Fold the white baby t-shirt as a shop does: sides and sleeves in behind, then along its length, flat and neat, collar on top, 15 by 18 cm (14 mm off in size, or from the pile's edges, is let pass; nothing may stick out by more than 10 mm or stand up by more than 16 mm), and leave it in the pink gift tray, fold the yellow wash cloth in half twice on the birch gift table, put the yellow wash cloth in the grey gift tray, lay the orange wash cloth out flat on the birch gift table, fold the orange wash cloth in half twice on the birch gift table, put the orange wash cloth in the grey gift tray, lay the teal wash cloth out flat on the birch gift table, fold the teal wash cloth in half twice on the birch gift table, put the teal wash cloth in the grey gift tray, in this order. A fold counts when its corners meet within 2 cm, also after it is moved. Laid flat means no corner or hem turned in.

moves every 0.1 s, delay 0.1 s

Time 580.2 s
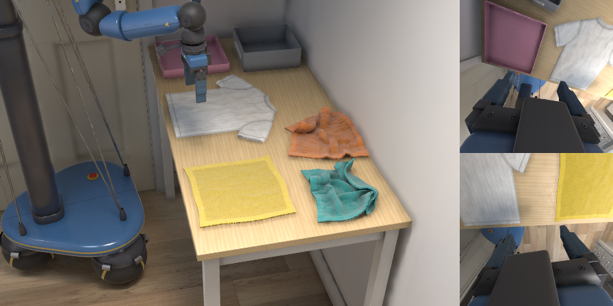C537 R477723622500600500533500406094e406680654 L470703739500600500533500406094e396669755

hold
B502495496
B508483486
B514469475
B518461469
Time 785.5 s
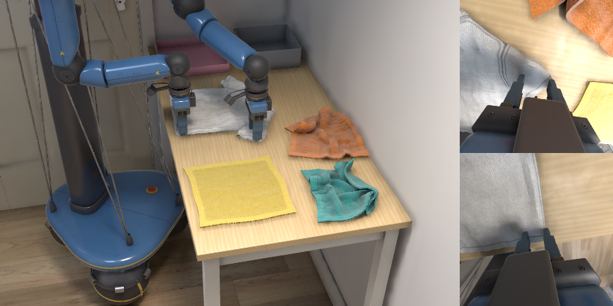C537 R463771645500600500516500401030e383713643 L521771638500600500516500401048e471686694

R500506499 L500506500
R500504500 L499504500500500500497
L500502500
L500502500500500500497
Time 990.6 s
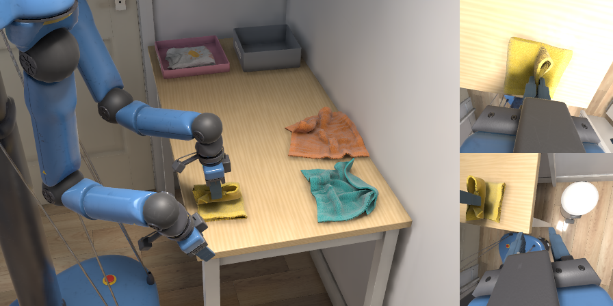C537 R484756501534585540547521414050e402726523 L491762556509599508516506402007e424718597

L497485515494500496500
L497484516494500496500
L496484518494500497500
L496485519494500497500
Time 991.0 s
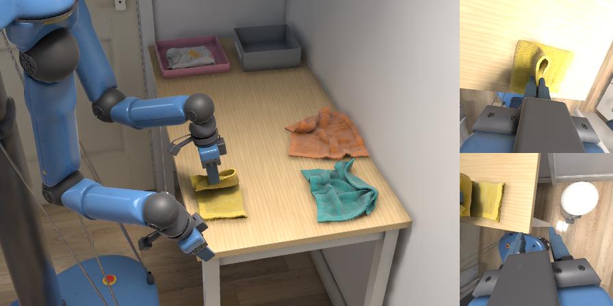C537 R484756501534585540547521414050e402726523 L490755563515599498516496401007e418721604

L497486520493500496500
L496488521493500497500
L496489521493500497500
L496491521492500497500
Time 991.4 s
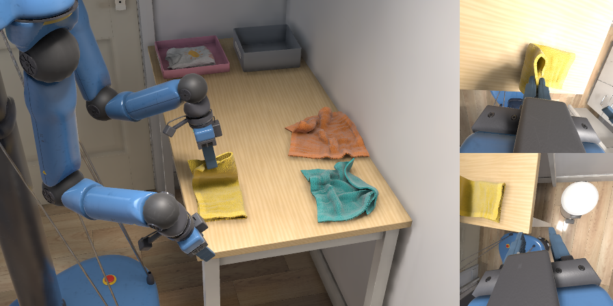C537 R484756501534585540547521414050e402726523 L488749572519597488516485402007e412724611

L496495522492500498500
L496499522492500499500
L496503522492501499500
L496507522492501499500
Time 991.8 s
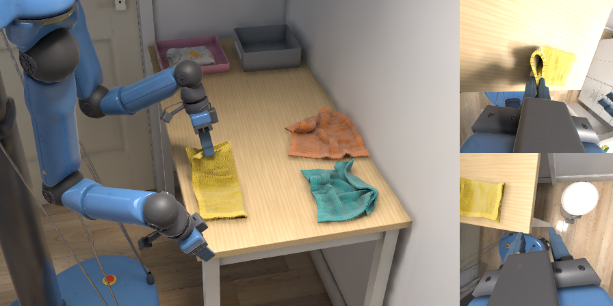C537 R484756501534585540547521414050e402726523 L487748582522595476515473405007e406726617

L496510522492500499500
L496512521492500500500
L496514520493500500500
L496515519493501500500
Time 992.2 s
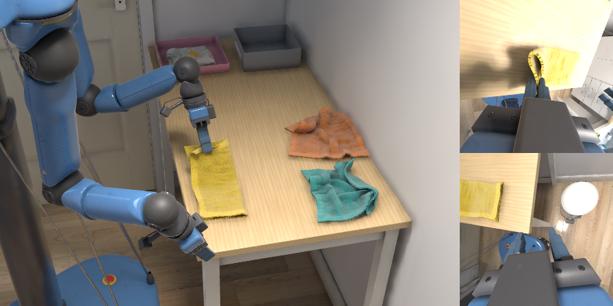C537 R484756501534585540547521414050e402726523 L485752591522591465514461409007e398727620

L496515518492501501500
L497515517492500501500
L497515516493500501500
L497515514494501501500
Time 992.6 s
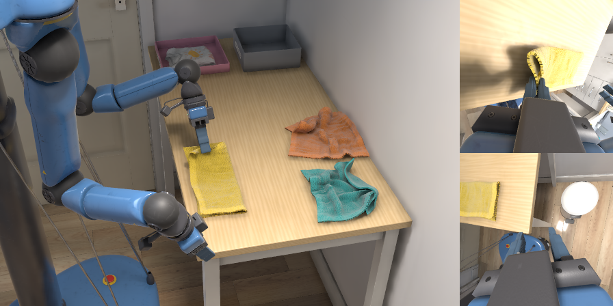C537 R484756501534585540547521414050e402726523 L483759599521587454514451414007e394727622

L498515513494501501500
L498514512494501502500
L498512511495501502500
L498511510495500501500
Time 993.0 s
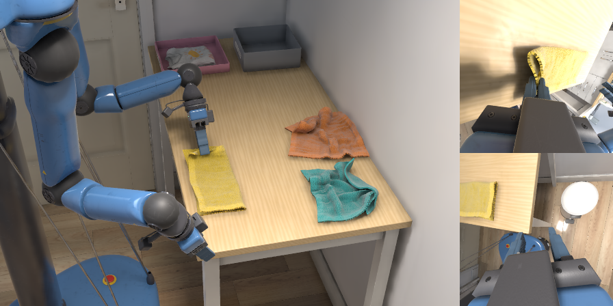C537 R484756501534585540547521414050e402726523 L482766605518582446514444418007e394727622

L499510508496500501500
L499506504
R500500500 L499502501499500500500
hold
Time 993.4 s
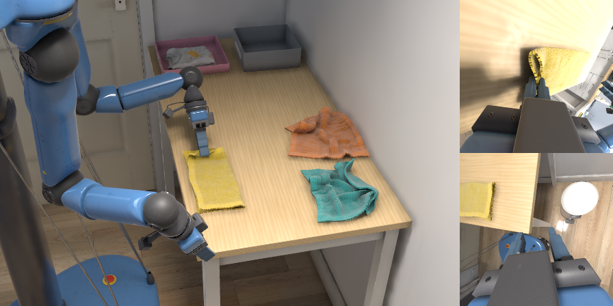C537 R484756501534585540547521414050e402726523 L482769607517580442514440421007e395727622

hold
L500499500500500500519
hold
hold
L500500500
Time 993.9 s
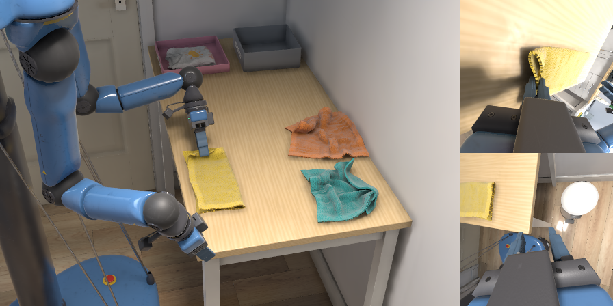C537 R484756501534585540547521414050e402726523 L482769607517580442514440421022e395727622

hold
hold
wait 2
L500497502
L499494504
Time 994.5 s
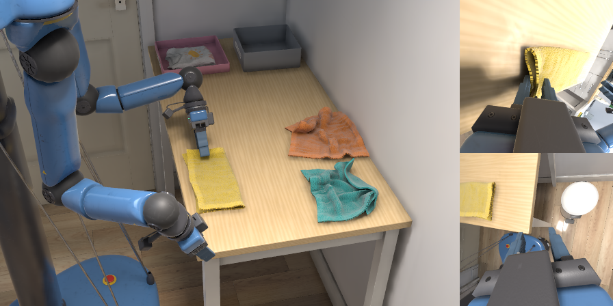C537 R484756501534585540547521414050e402726523 L482769608517580442514440421026e395727622

L498492508
L497492512
L497490514
L497488515
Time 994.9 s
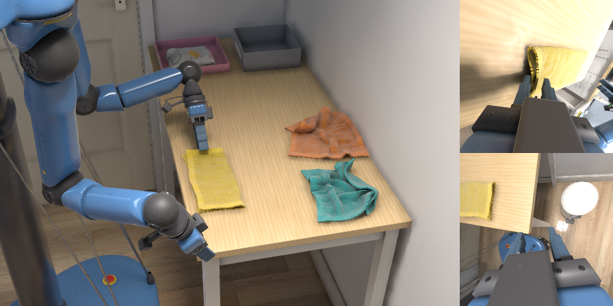C537 R484756501534585540547521414050e402726523 L481766612517580442514440421026e395727623

L498486512
L499484507
L499483503
L500484501
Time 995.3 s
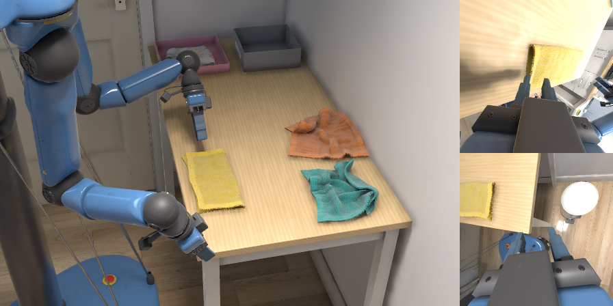C537 R484756501534585540547521414050e402726523 L480758616517580442514440421026e397727623

L500488500
L500491499
L500495499
hold
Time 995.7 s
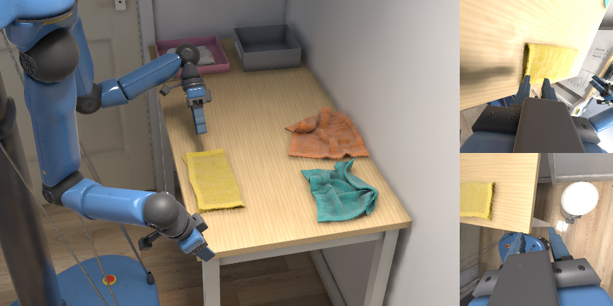C537 R484756501534585540547521414050e402726523 L480754616517580442514440421026e397727624

hold
L501500495502500500524
L502499489505500500500
L504500482508500500500
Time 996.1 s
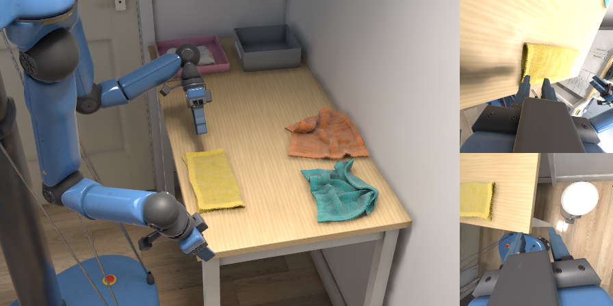C537 R484756501534585540547521414050e402726523 L481754614517582445514443419026e397727623

L505500476510499500500
L506500471511499500500
L506500468512499500500
L507501467513498500500
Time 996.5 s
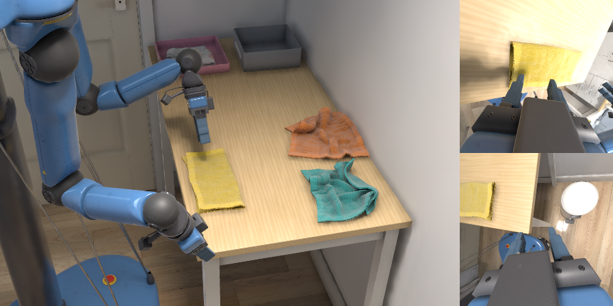C537 R484756501534585540547521414050e402726523 L483754601517590460515457411050e397727622

L507501466513498500500
L507501465512499500500
L508501465511500501500
L507503464510500503500
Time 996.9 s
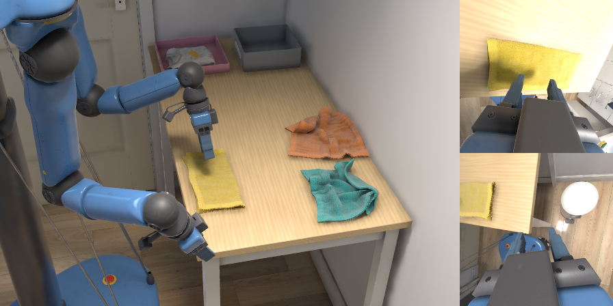C537 R484756501534586540547521414050e402726523 L486755588518596476517473405050e401727620

L507506463509500504500
L508508463509500504500
L508509463508499504500
L507510465508499504500
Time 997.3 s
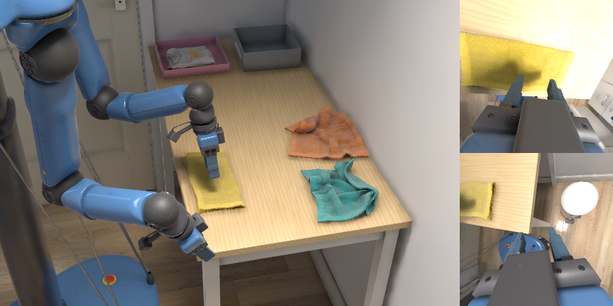C537 R484756501534586540547521414050e402726523 L489758572513599491519489402050e412724612

L506509468507500504500
L505507475505500503500
L504505482503500502500
L502503491
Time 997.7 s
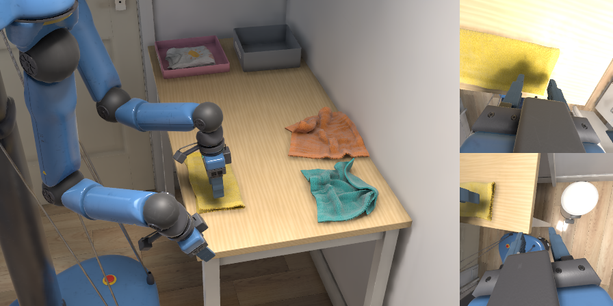C537 R484756501534585540547521414050e402726523 L492762559507600501520499402050e421720602

hold
hold
hold
L499503501500501500500
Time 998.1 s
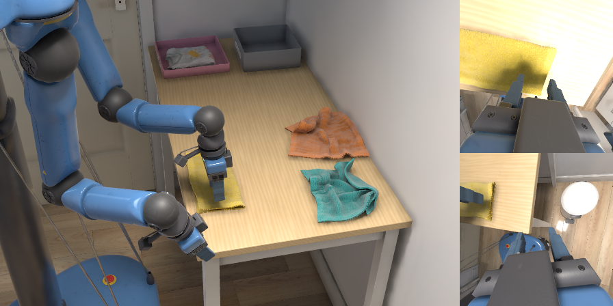C537 R484756501534585540547521414050e402726523 L492762557507600501520500402050e423719600

L499507502500502501500
L498511503500503502500
L498514503500503503500
L499516502500503502500
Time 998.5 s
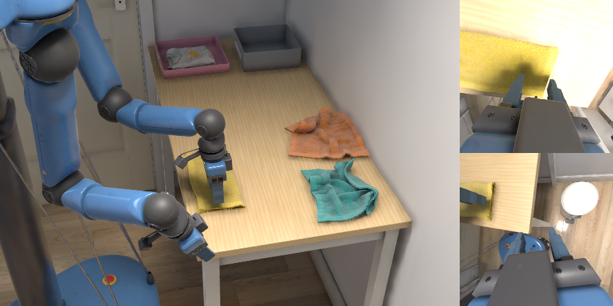C537 R484756501534585540547521414050e402726523 L491766558505600501516500401050e422719601

L500515500
L499512500
L499508500
L499504500
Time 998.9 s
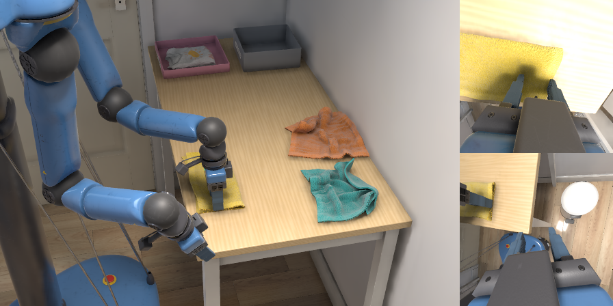C537 R484756501534585540547521414050e402726523 L491772559504600501514500401050e422719601

L499503500
hold
hold
L499503500500500501497
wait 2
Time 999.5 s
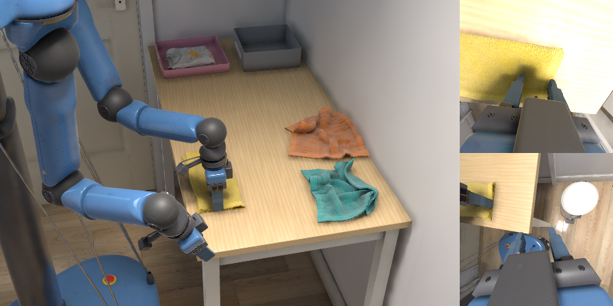C537 R484756501534585540547521414050e402726523 L491772559504600501514501401050e422719601

hold
L500503500500500500497
hold
L499503500500500500497
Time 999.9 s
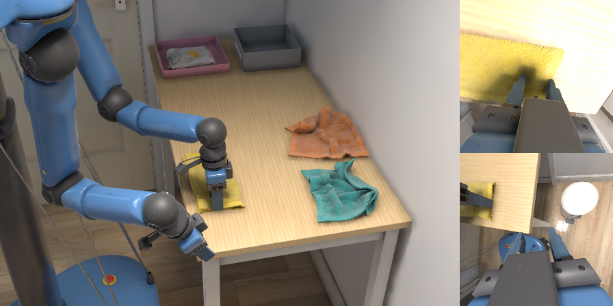C537 R484756501534585540547521414050e402726523 L491772558504600501514501401045e422719601

hold
L499503500500500500497
hold
L499503501500500501497
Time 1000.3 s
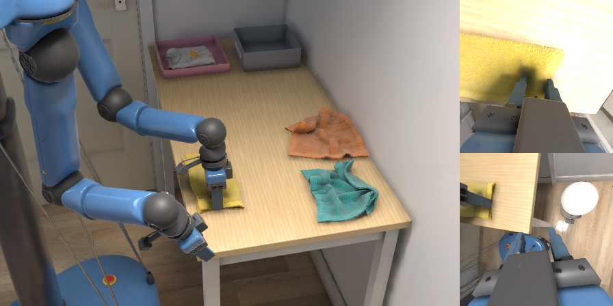C537 R484756501534585540547521414050e402726523 L491772558504600501514500401039e422719601

hold
L500503500500500500497
hold
L499503501500500500497
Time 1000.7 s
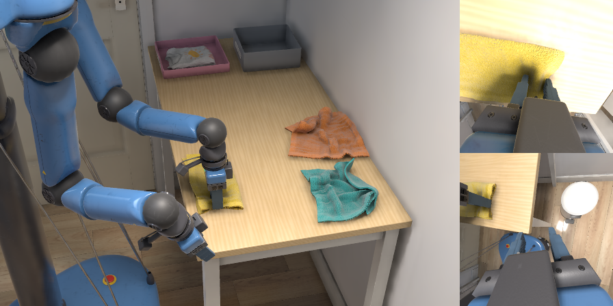C537 R484756501534585540547521414050e402726523 L491772558504600501514501401034e422719601

hold
L500503500500500500497
hold
L499503500500500500497
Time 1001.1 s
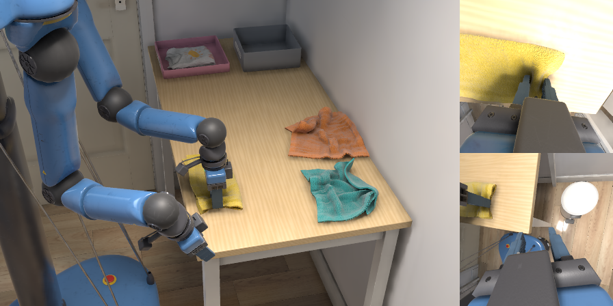C537 R484756501534585540547521414050e402726523 L491772558504600501514500401028e422719601

hold
L499503501500500501497
hold
L500503500500500500497
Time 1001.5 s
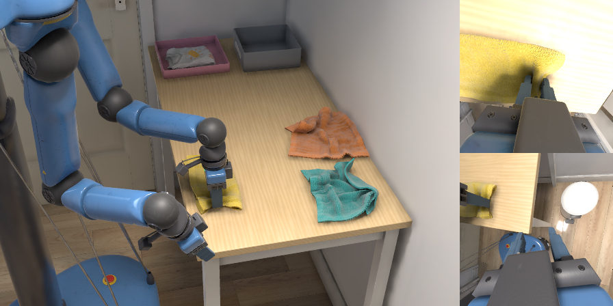C537 R484756501534585540547521414050e402726523 L491772558504600501514500401023e422719601

hold
L499503501500500500497
hold
L500503500500499501497
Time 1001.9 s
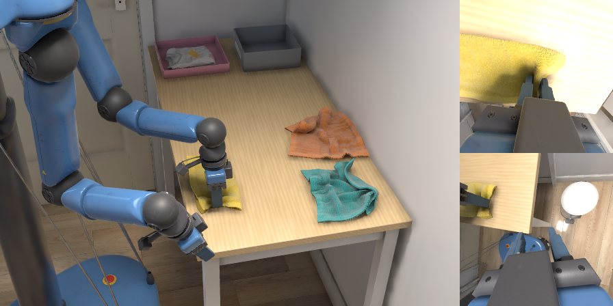C537 R484756501534585540547521414050e402726523 L491772558504600501514500401018e422719601

hold
L499503501500500500497
hold
hold
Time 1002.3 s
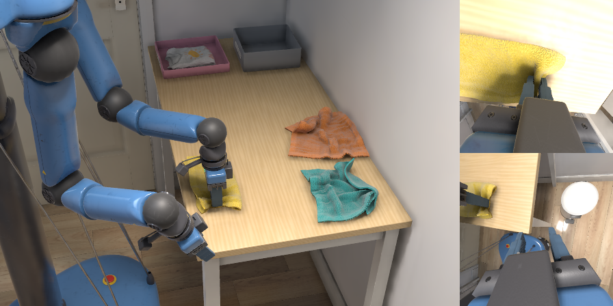C537 R484756501534585540547521414050e402726523 L491772558504600501514500401014e422719601

hold
hold
hold
L499503501500500500497
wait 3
L499503501500500501497
hold
L499503501500500500497
hold
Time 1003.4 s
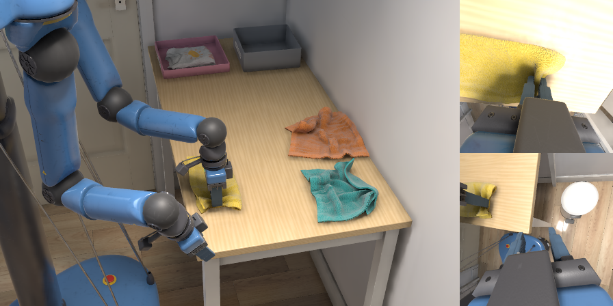C537 R484756501534585540547521414050e402726523 L491772558504600500514500401013e422719601

hold
L499499503499500500500
L498495506498500499500
L498492507497500497500
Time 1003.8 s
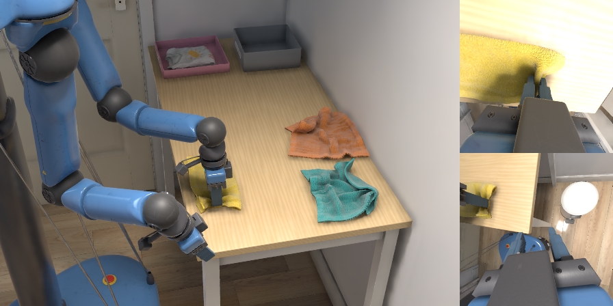C537 R484756501534585540547521414050e402726523 L491772559504600500514499401012e422720602

L499489508496500497497
L498487509496500497500
L498486509496499497500
L498487509495499497500
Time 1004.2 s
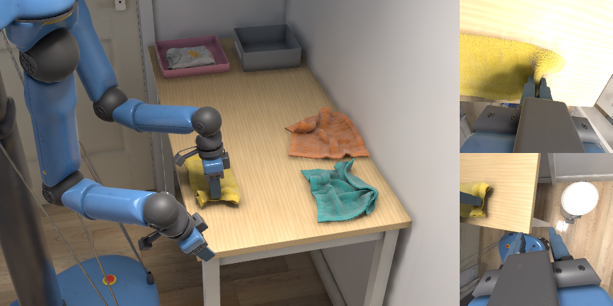C537 R484756501534585540547521414050e402726523 L490767562508599494514493401012e418722606

L498487510495500497500
L497486512495500497500
L497486512494500496500
L497487513494500496500
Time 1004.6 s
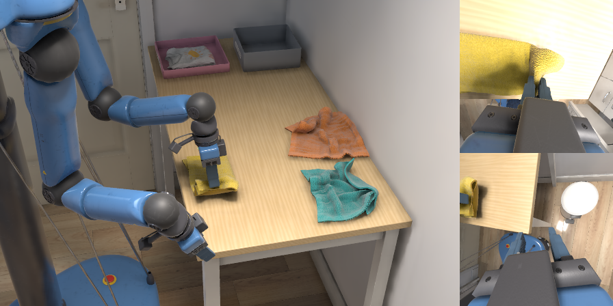C537 R484756501534585540547521414050e402726523 L489760567514598485514483402011e412724611

L497487514494500497500
L497488514494500498500
L497490515494500498500
L497492515494500498500
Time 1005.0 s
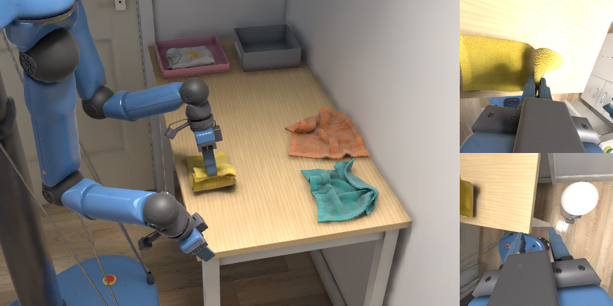C537 R484756501534585540547521414050e402726523 L488755573518596477513475404011e408725615

L497493515493500498500
L496497515493500499500
L496501516493500499500
L496504516493500499500
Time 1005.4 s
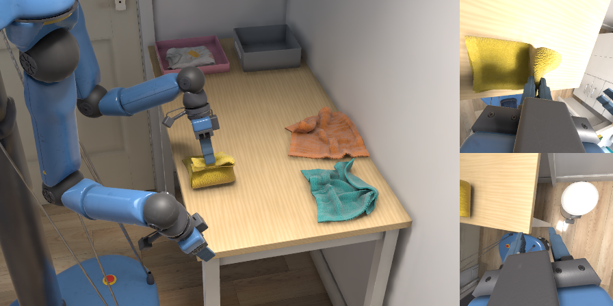C537 R484756501534585540547521414050e402726523 L487753579520592467512465407011e403726618

L497506515493500499500
L497508514494500500500
L497509514494501501500
L497510513493501501500
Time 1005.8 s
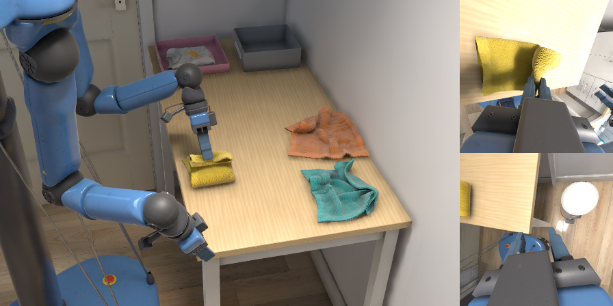C537 R484756501534585540547521414050e402726523 L485755586521588458512455411011e397727621

L497511512493500500500
L497511512494500501500
L497510511495501501500
L498510510495501501500
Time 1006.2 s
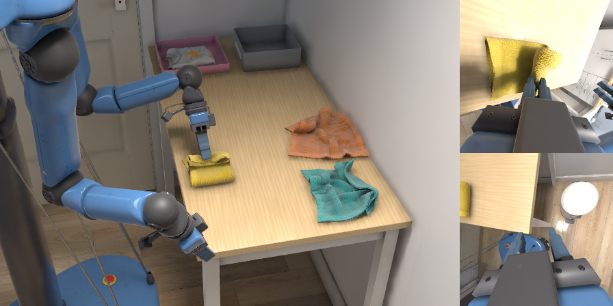C537 R484756501534585540547521414050e402726523 L484760592519584449512446416011e395727621

L498511509495500501500
L498510508495500501500
L498509507495501501500
L499508507495501501500
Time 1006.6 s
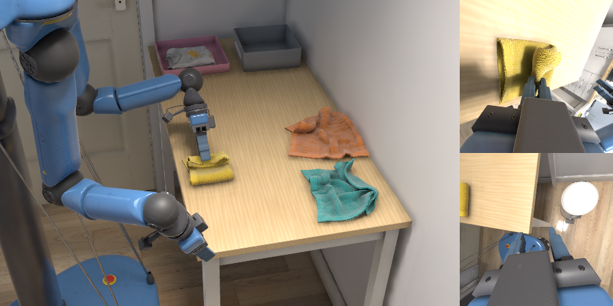C537 R484756501534585540547521414050e402726523 L483765596517579441512439421011e394727622

L499507506496500501500
L499504503
hold
hold
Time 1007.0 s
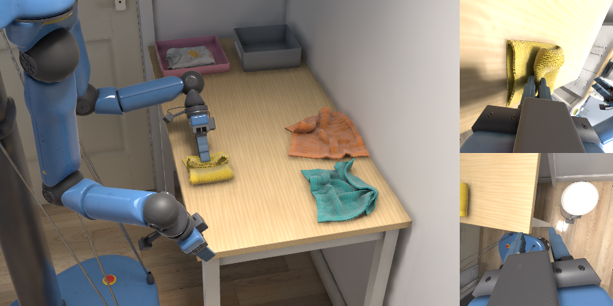C537 R484756501534585540547521414050e402726523 L483767598516577438512436424011e395727622

L500500500500500500519
hold
hold
hold
hold
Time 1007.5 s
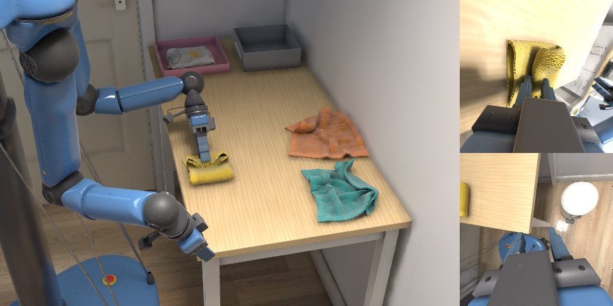C537 R484756501534585540547521414050e402726523 L483767598516576438512436424030e395727622

hold
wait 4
L499498502
L499495504
L498493508
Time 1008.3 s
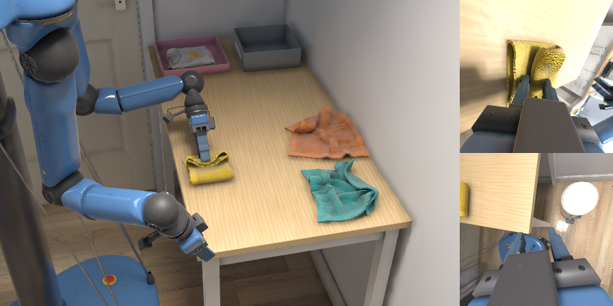C537 R484756501534585540547521414050e402726523 L483767599516576438512436424030e395727622

L497492512
L497490515
L497488515
L498485512
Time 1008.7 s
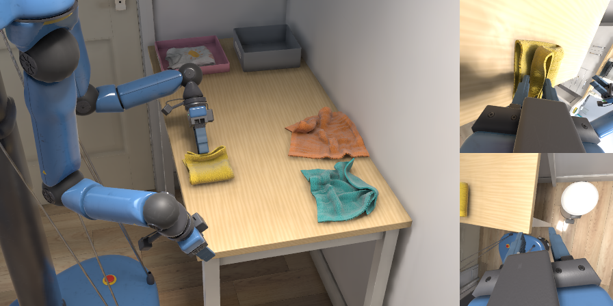C537 R484756501534585540547521414050e402726523 L482763604516576438512436424030e395727622

L498483507
L499484503
L500485500
L500487499
